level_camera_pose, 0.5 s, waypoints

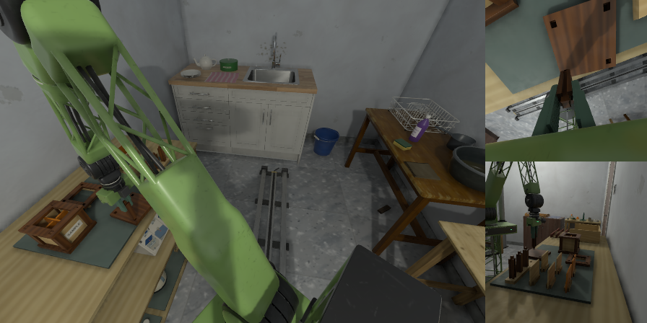R -457 659 495, 0 100 0, 32 0 95, 21. Base. Camera 767, 0 64 76, 100 0 0
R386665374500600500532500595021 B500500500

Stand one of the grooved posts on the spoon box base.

R386668374500600500532500595000
